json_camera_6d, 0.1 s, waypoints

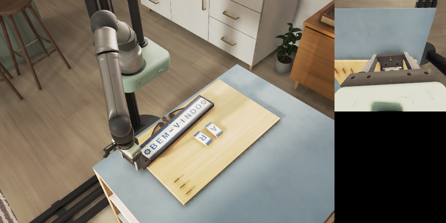R -141 193 1224, 8 65 75, -72 -49 50, 74. Base. Camera 1091, -7 -66 -75
{"arm": {"position": [-0.141, 0.193, 1.224], "rotation": [-0.691, 0.580, -0.431, -0.718, -0.485, 0.499], "gripper": 0.074}, "base": [0.000, 0.000, 0.000]}

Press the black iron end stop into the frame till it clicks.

{"arm": {"position": [-0.108, 0.170, 1.251], "rotation": [-0.685, 0.586, -0.432, -0.724, -0.482, 0.494], "gripper": 0.063}, "base": [0.000, 0.000, 0.000]}
